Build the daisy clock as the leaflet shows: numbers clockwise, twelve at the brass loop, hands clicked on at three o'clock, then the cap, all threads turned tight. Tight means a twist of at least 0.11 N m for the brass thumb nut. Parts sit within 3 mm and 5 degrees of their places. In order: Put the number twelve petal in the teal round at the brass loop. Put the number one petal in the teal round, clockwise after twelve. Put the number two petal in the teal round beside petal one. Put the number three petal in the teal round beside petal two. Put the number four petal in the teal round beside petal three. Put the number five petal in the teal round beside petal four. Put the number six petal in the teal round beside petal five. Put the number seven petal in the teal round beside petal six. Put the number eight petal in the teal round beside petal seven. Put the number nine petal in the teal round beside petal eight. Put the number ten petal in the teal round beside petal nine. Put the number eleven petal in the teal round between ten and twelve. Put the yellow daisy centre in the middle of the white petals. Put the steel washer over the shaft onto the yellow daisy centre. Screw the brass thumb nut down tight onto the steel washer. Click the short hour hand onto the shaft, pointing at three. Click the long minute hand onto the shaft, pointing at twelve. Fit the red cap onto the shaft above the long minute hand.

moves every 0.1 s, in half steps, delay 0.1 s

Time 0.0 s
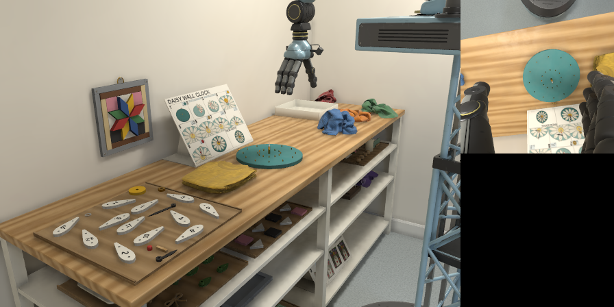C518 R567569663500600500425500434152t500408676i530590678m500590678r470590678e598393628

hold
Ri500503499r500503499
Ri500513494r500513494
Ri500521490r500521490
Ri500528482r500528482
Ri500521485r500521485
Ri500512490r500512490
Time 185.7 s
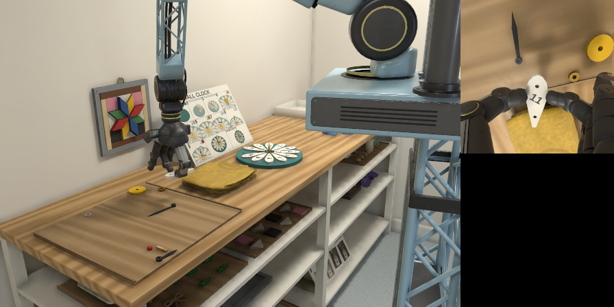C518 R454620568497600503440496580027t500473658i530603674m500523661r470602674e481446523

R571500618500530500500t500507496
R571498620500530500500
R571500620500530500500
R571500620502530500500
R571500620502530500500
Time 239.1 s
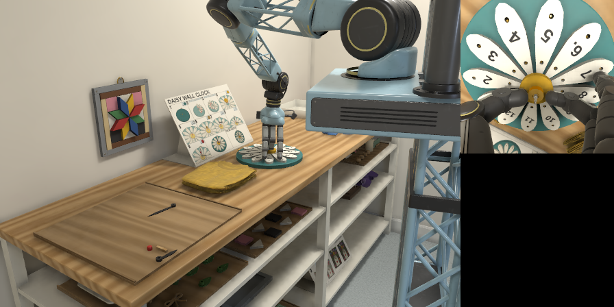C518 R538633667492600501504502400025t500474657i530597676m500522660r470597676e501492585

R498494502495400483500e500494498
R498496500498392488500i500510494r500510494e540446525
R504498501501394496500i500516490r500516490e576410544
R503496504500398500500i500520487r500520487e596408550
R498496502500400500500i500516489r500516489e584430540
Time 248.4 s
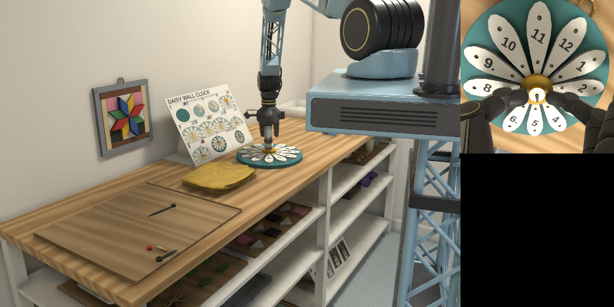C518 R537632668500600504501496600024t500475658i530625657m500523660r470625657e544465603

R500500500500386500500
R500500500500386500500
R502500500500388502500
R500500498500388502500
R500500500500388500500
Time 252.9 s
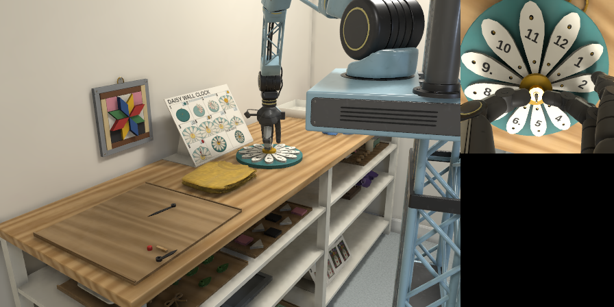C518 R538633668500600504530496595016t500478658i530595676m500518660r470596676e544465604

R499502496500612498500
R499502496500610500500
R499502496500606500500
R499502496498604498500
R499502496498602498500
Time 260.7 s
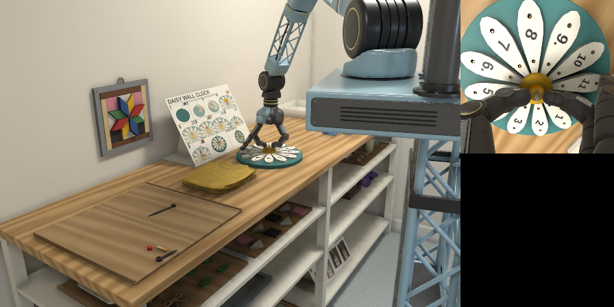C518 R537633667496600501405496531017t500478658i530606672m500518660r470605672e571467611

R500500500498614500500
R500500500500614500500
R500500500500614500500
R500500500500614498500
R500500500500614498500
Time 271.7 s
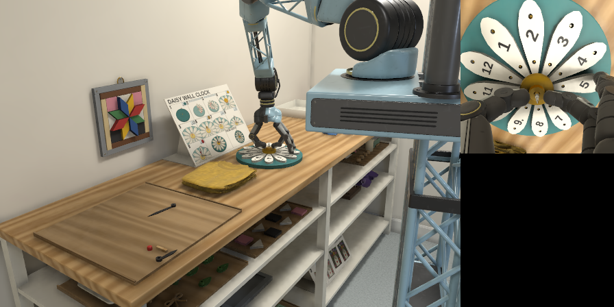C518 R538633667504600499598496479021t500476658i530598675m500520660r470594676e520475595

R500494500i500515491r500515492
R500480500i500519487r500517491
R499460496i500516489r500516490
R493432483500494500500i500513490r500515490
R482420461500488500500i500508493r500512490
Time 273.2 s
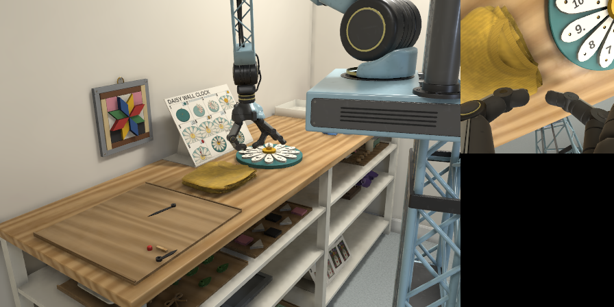C518 R514617613503600502591496541023t500476658i530625657m500522660r470625657e513440570

R444500373498444500500e476480452
R444500372498442500500e471482449
R444500372500442500500e464486444
R444500373500440500500e461490436
R444500372498440500500e457492429
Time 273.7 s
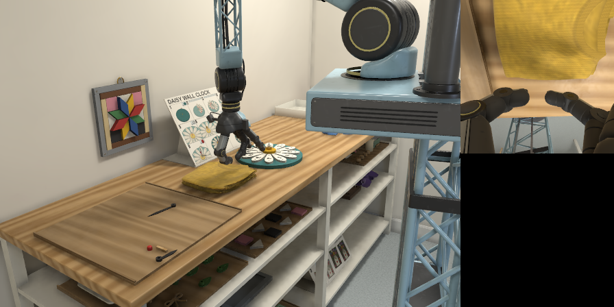C518 R499617581502600503560496580022t500476658i530625657m500522660r470625657e506435556

R444500372498442500500e456494421
R444500373498442500500e454496413
R444500372500442500500e455498407
R446500372500442500500e458498400
R446500372500444500500e461500396
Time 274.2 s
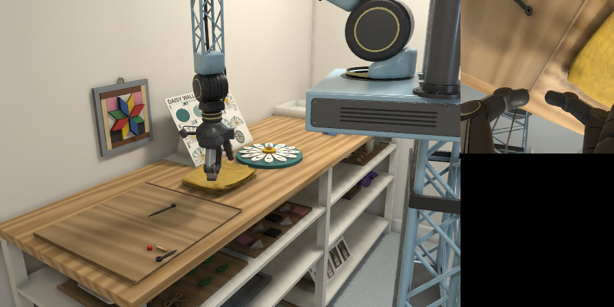C518 R484617548501600504510496599022t500476658i530625657m500522660r470625657e494433535

R444500373498446500500e466500391
R444498373498448500500e474500389
R444500373500450500500e480504388
R444500373500452500500e484504389
R440500361500450500500e488506380
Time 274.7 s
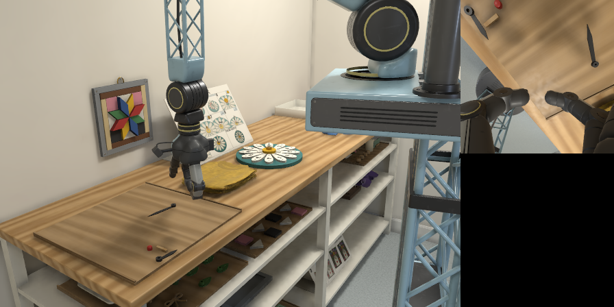C518 R471617516499600504465496594022t500476658i530625657m500522660r470625657e486433507

R436502352500452500500e491510373
R444510364500462500500e494518389
R449524388498468500500e488532409
R461554416498474500500e471556436
R474574442500482500500e462570463
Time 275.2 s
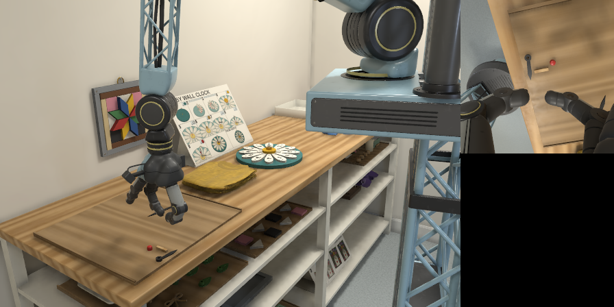C518 R456620483498600503432497574022t500476658i530625657m500522660r470625657e484437478

R489568474500490500500e465560487
R497544495e478538500
R502518502498500502500e489516506
R502506502e497504507
Re499498504
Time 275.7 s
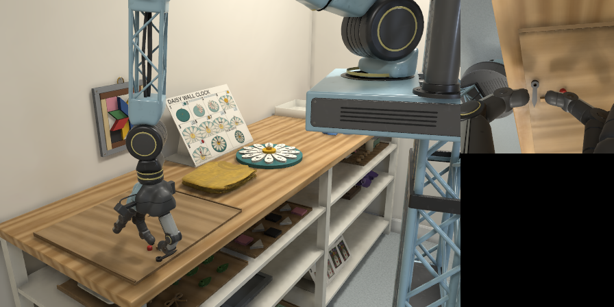C518 R452633475498600503426497567022t500476658i530625657m500522660r470625657e477450472

hold
hold
hold
R500510500m500499500
R502522498
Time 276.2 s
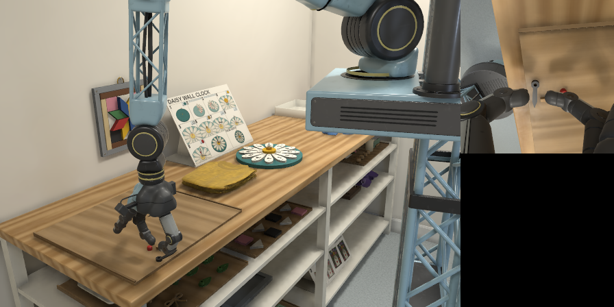C518 R452633475498600502426497567022t500476658i530625657m500522660r470625657e476450473

R502530498500498502500t500502499i500498502m500495498r500498502
R500530498t500501500i500501500m500498500r500500501
R502526500i500499500m500498499
R500518500498500500500t500504499i500498502m500494498r500497503
Rt500502500i500500499m500500501r500500499
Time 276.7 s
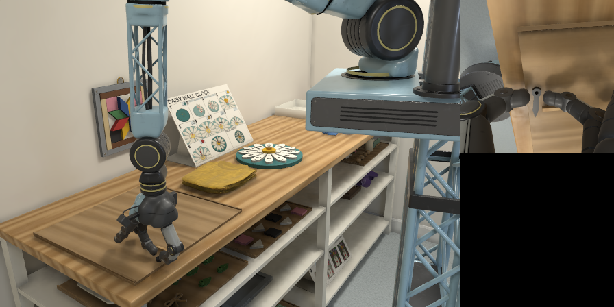C518 R453640475497600503426496567018t500477657i530623659m500519660r470624658e474456472

R500502502t500502499i500502498m500497499r500500499
Rt500500501i500504496m500503502r500503498
Rm500502501
Rt500501501i500504496m500499501
Rt500504500m500495500
Rt500506500
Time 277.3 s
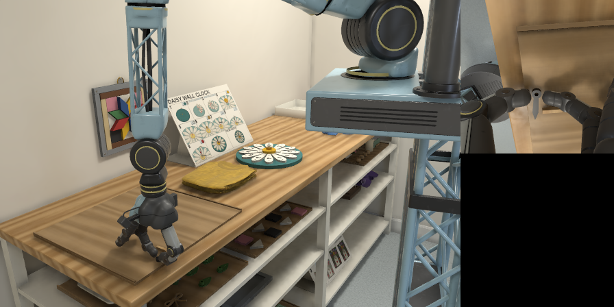C518 R453641475497600502426497567016t500479658i530620661m500518660r470625657e473457473

Rm500495500
Rt500504500m500495500
Rt500500499m500497498r500499501
Rt500502497i500502498m500493495r500495504
Rt500504496i500497502m500490493r500493506
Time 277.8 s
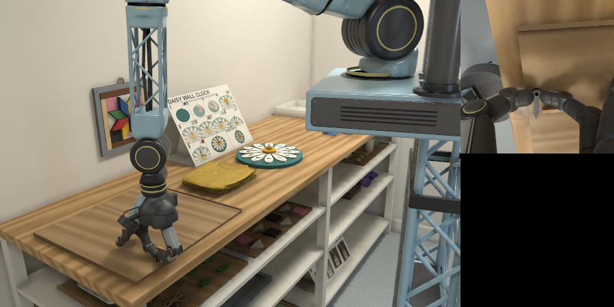C518 R453641475497600502426497567008t500483659i530620661m500514661r470625657e473457473

Ri500494505r500492506
Rt500507496i500494505m500490495r500492506
R500498500i500496503r500492506
R500496500i500497502r500492505
R500492500i500497502r500492505
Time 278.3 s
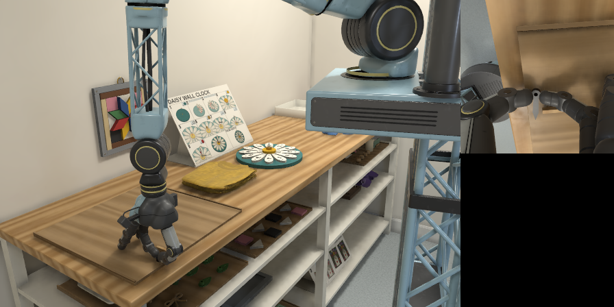C518 R453641475497600502426497567008t500482658i530611668m500513660r470614665e473457473

R500484500r500492505
R500470502i500498501r500492505
R504438509i500498501r500492504
R509410523i500498501r500492504
R525410554i500496502r500493504
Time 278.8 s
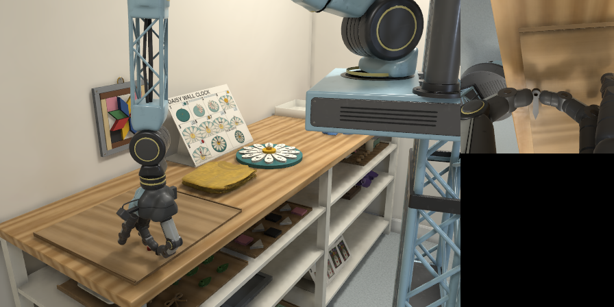C518 R453634475497600502426497567008t500482658i530607671m500513660r470602672e476450474

R538428588
R547460615502498498500i500496502r500496502
R553484624i500496502r500498501
R558500625500498498500i500496502
R556500626i500496502
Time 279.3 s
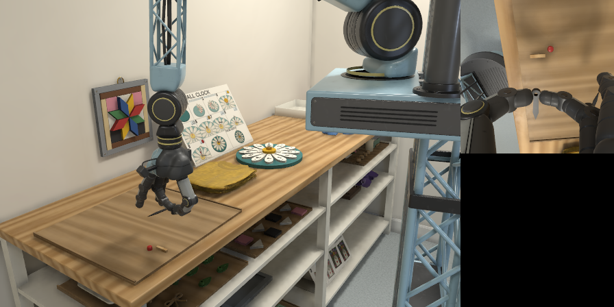C518 R462619497497600502425496566008t500482658i530602673m500513660r470595676e484435492

R554500628500498500500
R554500626i500497501
R556500626502498498500
R554500628i500497501
R556500626500498500500
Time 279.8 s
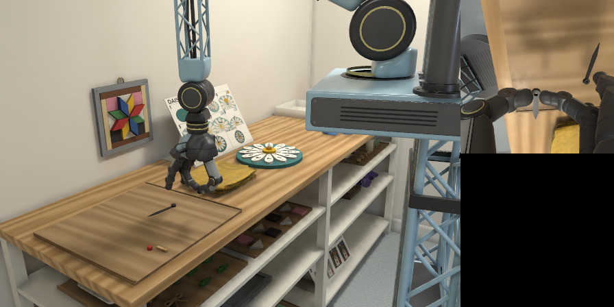C518 R477619530497600502424496565008t500482658i530597675m500513660r470595676e489434523

R556500626500498500500
R555498624500498500500
R553498622502498500500
R553500620502498500500
R552500620500498500500
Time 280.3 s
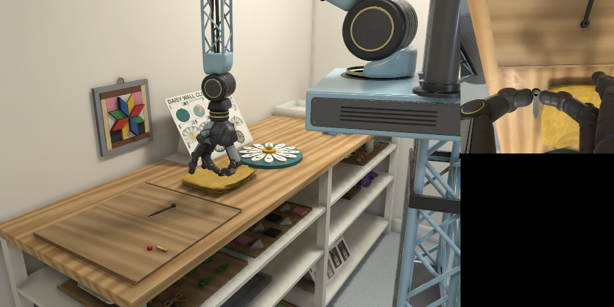C518 R491619562497600502422497563008t500482658i530596676m500513660r470595676e503434552

R553500620500498500500
R552498620
R552500620502498500500
R555500622500498500500
R556500626500498500500
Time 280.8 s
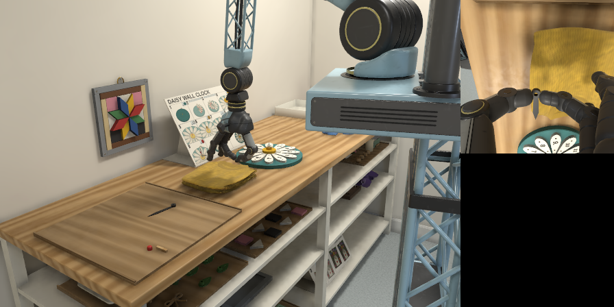C518 R504619593498600502421497561008t500482658i530596676m500513660r470595676e523436575

R556498628500498502500
R554498626502498502500
R556498626
R556500626500498500500
R554500626e594538553
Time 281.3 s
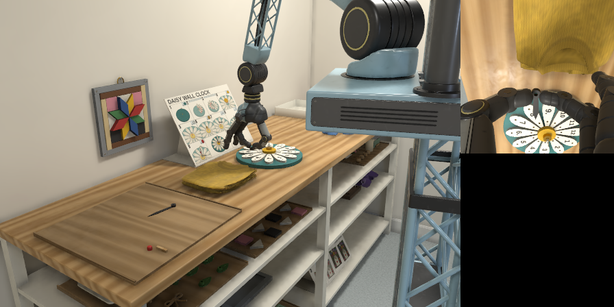C518 R519618625497600502420496560008t500482658i530596676m500513660r470595676e548441592

R556500626e589540546
R555498624502498500500e579542539
R552504616e567546538
R546512607e554550534
R534524577e532550528
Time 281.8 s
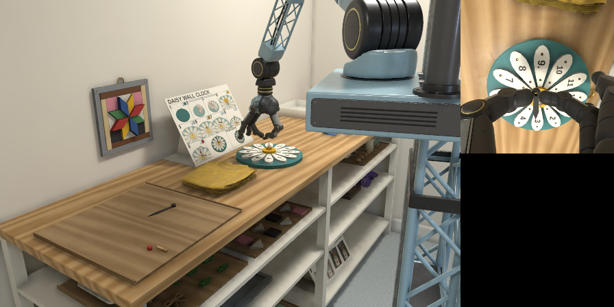C518 R533619657498600502419497558008t500482658i530596676m500513660r470595676e570452604

R518530539e512538518
R504522511e500520508
Re496506503
hold
R500500498
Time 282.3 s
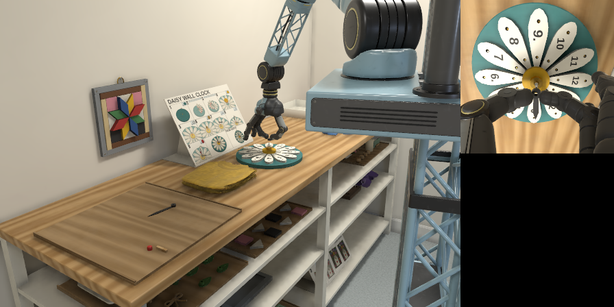C518 R537624667498600502419497558008t500482658i530596676m500513660r470595676e574460609

hold
hold
R500500500
R498504500495504495500
R494510501490506490500
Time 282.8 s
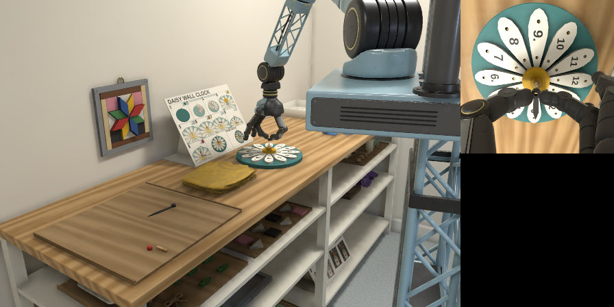C518 R537624667498600502419497558008t500482658i530596676m500513660r470595676e574460609

R494512501492506491500
R496512501
R502510498
R500510498
R498510500
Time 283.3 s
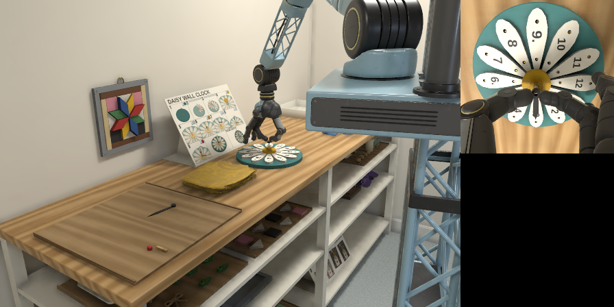C518 R537627667502600498421503561008t500482658i530596676m500513660r470595676e570464610

R500510500
R502510500
R500510500
R498510500
R500510500
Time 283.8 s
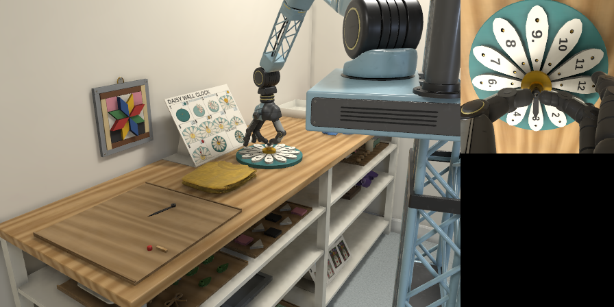C518 R537630667502600498421503561008t500482658i530596676m500513660r470595676e569466611

R500510498
R500508498
R500500500
hold
hold
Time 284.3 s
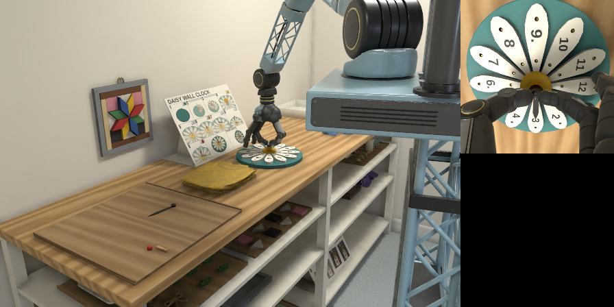C518 R537631668502600498421503561008t500481658i530596676m500513660r470595676e569467611

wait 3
R500500498t500509495m500489494r500501499
R500500498500498500500t500512493m500484491
R500502498m500483491
R500504500t500513492
R500506500m500482490r500499501
R500510500
R500512500
R500514500
R500518500
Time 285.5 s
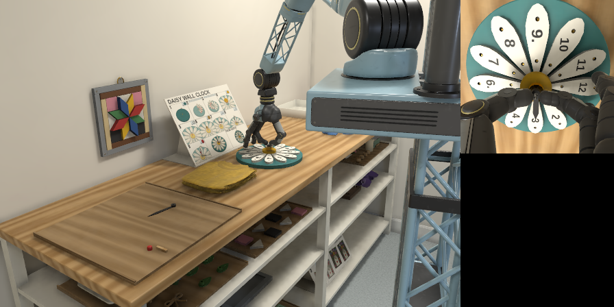C518 R537631667502600498420503560008t500482658i530596676m500513660r470595676e569467611

R500520498
R498522498t500512494i500499500
R500500500
R500500500
hold
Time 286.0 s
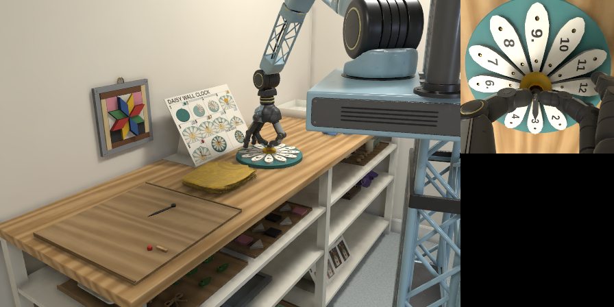C518 R537631667502600498420503560008t500481658i530595676m500513660r470594676e569468611

hold
hold
hold
R500500500
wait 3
Rt500508496m500489494
Rt500501499m500498499
Rt500499500m500501500
hold
Rt500498500m500502500
Rt500498500m500502500
Rt500495500i500504498m500505500r500504498
Rt500498500i500517491m500505500r500516491
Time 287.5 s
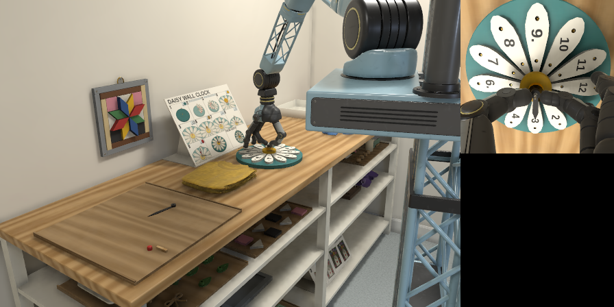C518 R537631668502600498420503560012t500480659i530595676m500514660r470594676e569467611

Ri500520489r500523486
Rt500501499i500517490r500522486
R500496500i500514490r500516489
R500484498i500511491r500509493
R496464493i500509493r500505496
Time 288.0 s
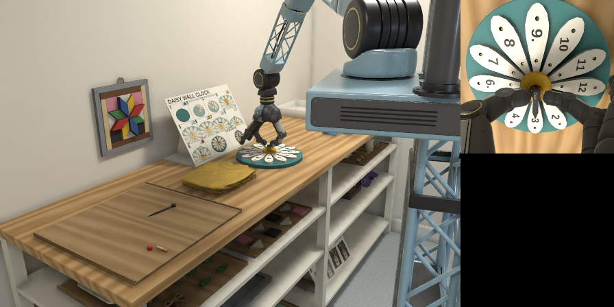C518 R537630668502600498420503560017t500478658i530619661m500519660r470623659e569466611

R485442478r500502498
R469434459r500503497
R447452427r500502498
R430478404500502500500r500503497
R424494393500504500500
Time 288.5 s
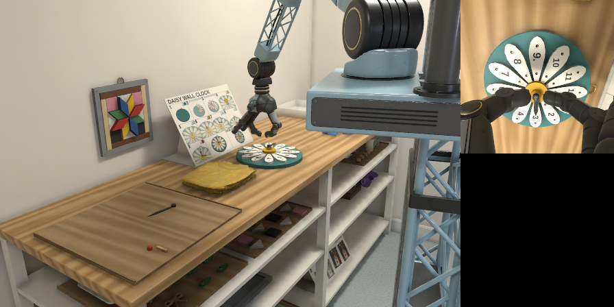C518 R529618656502600498420503560017t500478658i530625657m500519660r470622659e566454605

R424498393
R424498393498504502500
R424500393500504502500e431476461
R424500393500504502500e426476456
R423500391500504500500e421480451
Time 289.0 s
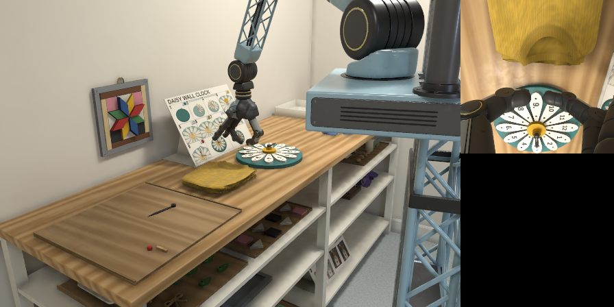C518 R509618629501600499423501563017t500478658i530625657m500519660r470622659e547445594

R422498393500504500500e418482447
R422500393500504502500e417484441
R424500393500504502500
R426500393500504502500
R424498393500504502500
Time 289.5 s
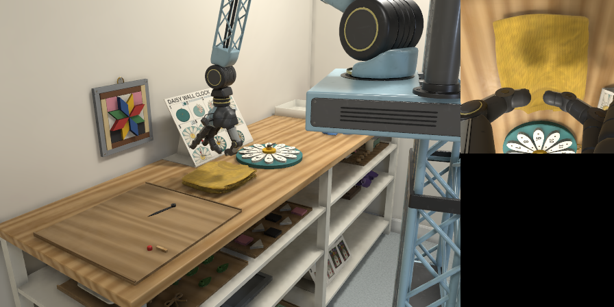C518 R489618602500600500425499566017t500478658i530625657m500519660r470622659e525440580

R424500395500504502500
R424500393500504502500
R424500393
R424498393502504500500
R424502395
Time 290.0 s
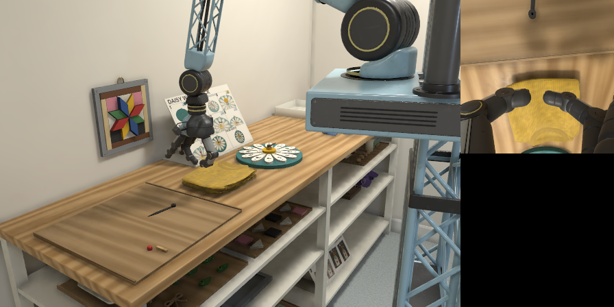C518 R469618575498600501428498569017t500478658i530625657m500519660r470622659e505438560

R424514395500502502500
R434534407500502502500
R452560432
R469572459
R489560484
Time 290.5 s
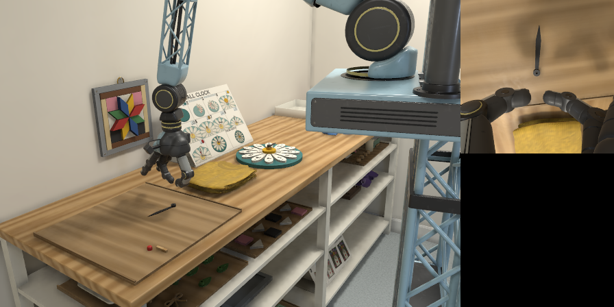C518 R453626552498600502429497571017t500478658i530625657m500519660r470622659e488444540

R500536498
R502514502500500502500
R500504500
hold
hold
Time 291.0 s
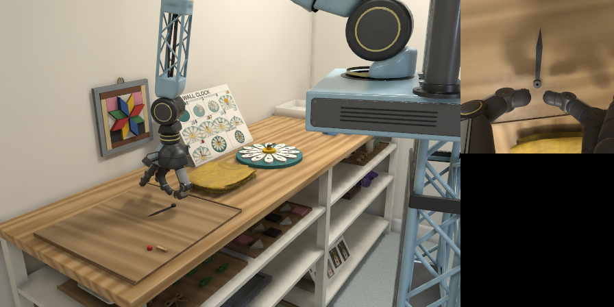C518 R452633551498600502429497571017t500478658i530625657m500519660r470622659e483452539

R500510500
R498522500
R496530501500502500500
R496530501
R498524500
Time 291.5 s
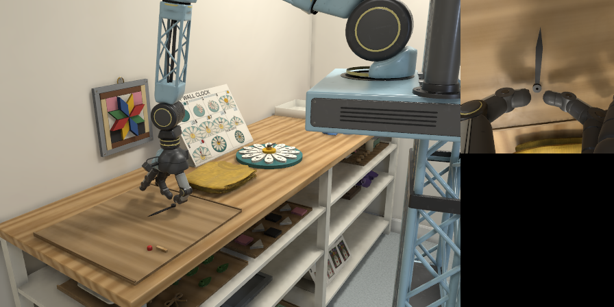C518 R452638551498600502430497571017t500478658i530625657m500519660r470622659e481457539

R500518498
R500510500
hold
hold
hold
Rt500503500m500496500r500502498
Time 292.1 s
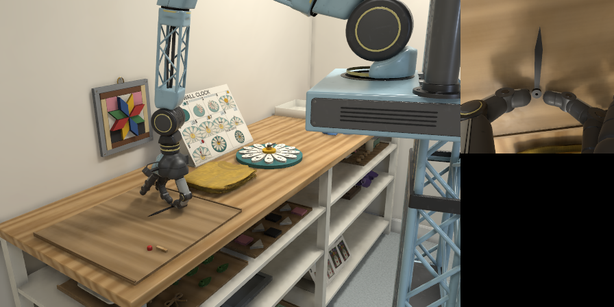C518 R452641551497600502430497571017t500478658i530625657m500519660r470622659e480459539

Rt500505500m500495500
Rm500495500
Rt500504500m500495500r500503497
Rt500503500m500495500
Rt500499500m500498499
Rt500502498i500498502m500494496r500501499
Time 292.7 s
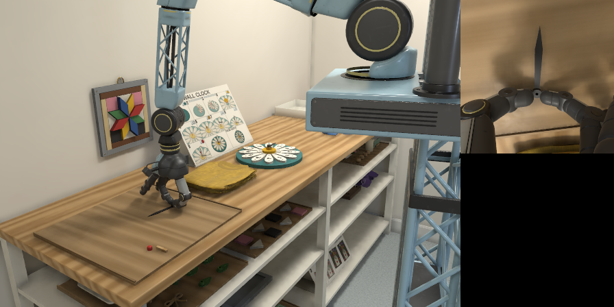C518 R452641551497600502430497571008t500483658i530625657m500514661r470621660e480459539

Rt500504497i500493506m500491494r500497502
Rt500505497i500492507r500493505
R500498500t500507497i500491507m500490495r500493506
R500496500i500492506r500495503
R500494500i500492506r500498501
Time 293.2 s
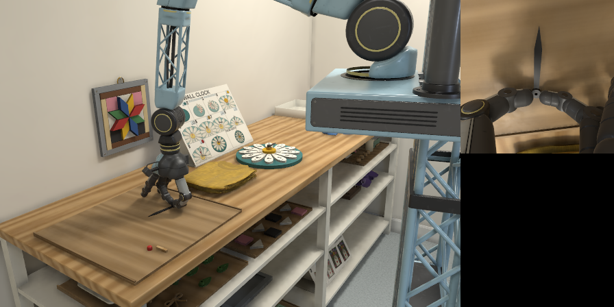C518 R452641551498600502430497571008t500482658i530617664m500513660r470611668e480459539

R500488500i500492505r500497502
R500482500i500493505r500493504
R502460502500502500500i500496502
R505430507500506500500i500496502r500496502
R520412527500512500500i500499500r500496502
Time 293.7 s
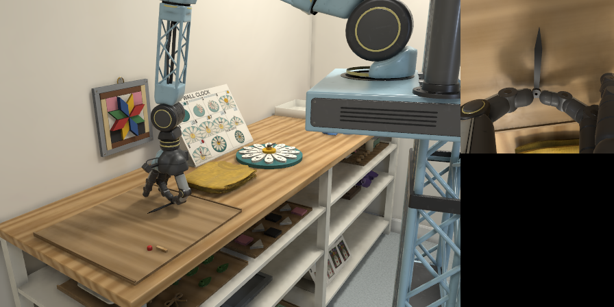C518 R452636551498600502430497572008t500482658i530607671m500513660r470604672e481455539

R542414555500520500500i500496502r500496502
R559438582500526500500i500495503
R571468598500532498500
R576492603500534498500i500496502r500497501
R576500605500538498500
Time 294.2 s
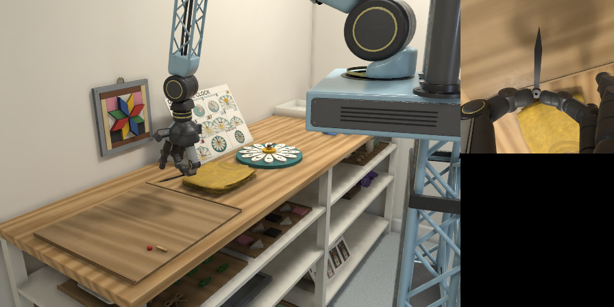C518 R463619566498600503445496583008t500482658i530601674m500513660r470599675e495439546

R578500607500540500500e556500578
R580500606500540500500t500507496i500499500r500497501
R578500607500542500500
R576500605500544500500i500498501
R576498605500544500500i500497501
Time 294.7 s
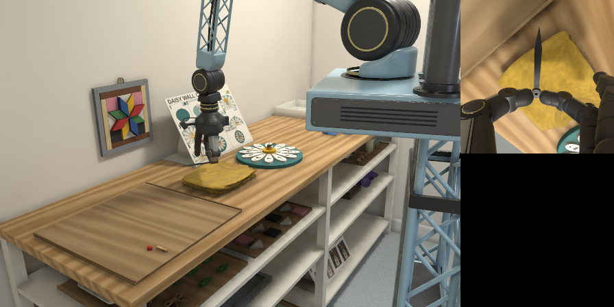C518 R483619593499600503477497597008t500482658i530598675m500513660r470595676e509439565

R578498607502544500500
R578500607502544500500
R576500603500542500500
R578498605500540500500
R578498607502540500500
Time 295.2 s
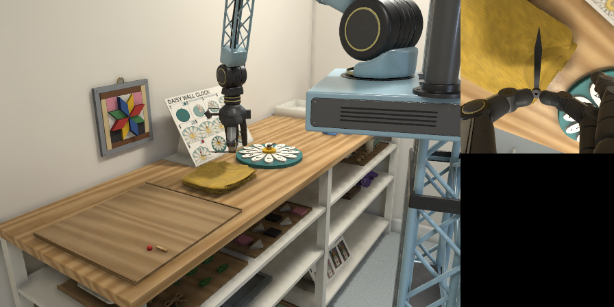C518 R503619620501600503517497599008t500482658i530594676m500513660r470594676e523442580

R578500605502538500500
R576500605502534500500
R576500607500530500500e556526546
R578500605500528500500
R575504599502522500500
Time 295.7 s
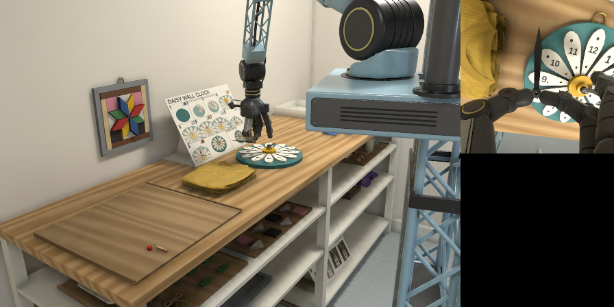C518 R523619648502600503547496588008t500482658i530595676m500513660r470594676e536448592

R567510589502514500500
R548520566502506500500
R526528538
R507524513502500502500
R500512500
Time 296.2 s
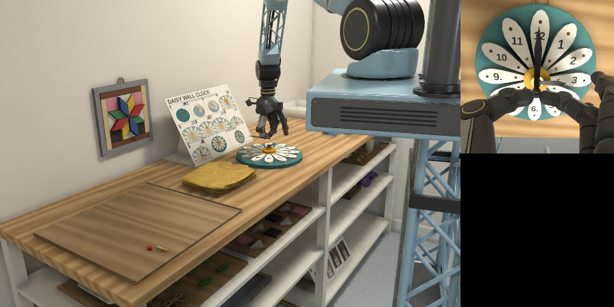C518 R538623668502600503557496582008t500482658i530595676m500513660r470594676e546458601

Rm500491496
hold
hold
R500502500496502503500
R500506502494502509500
